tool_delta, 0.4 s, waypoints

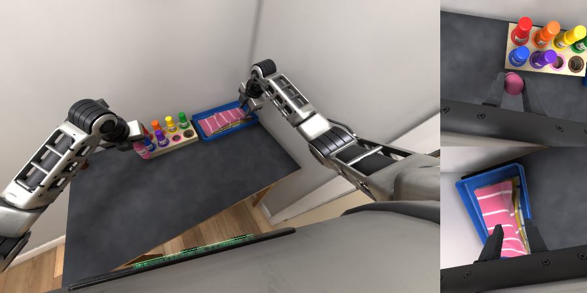R 107 439 503, -12 96 26, 43 29 -86, 36. L -290 409 301, -13 92 37, 94 0 35, 28. Base. Head -12 55. Camera 1314, 0 82 57, 100 0 0

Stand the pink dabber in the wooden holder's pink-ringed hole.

R500500500 L526611512500500500495 B500500500 E500500
